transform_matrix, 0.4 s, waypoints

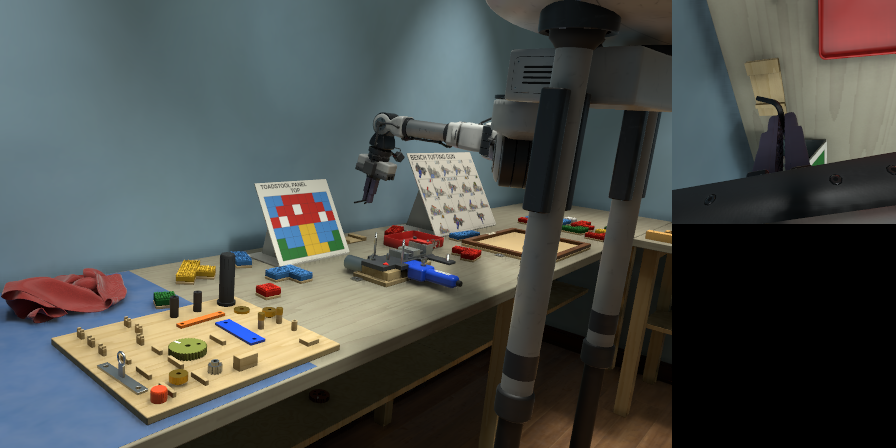R 866 -268 143, 19 4 -98, -96 -18 -20, 5. Base. Camera -254 925 397, 71 -68 -20, -68 -73 7
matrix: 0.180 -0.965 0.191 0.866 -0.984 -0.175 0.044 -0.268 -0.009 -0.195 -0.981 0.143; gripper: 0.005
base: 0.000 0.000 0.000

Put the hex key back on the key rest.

matrix: 0.086 -0.971 0.225 0.912 -0.996 -0.084 0.019 -0.279 0.001 -0.226 -0.974 0.087; gripper: 0.000
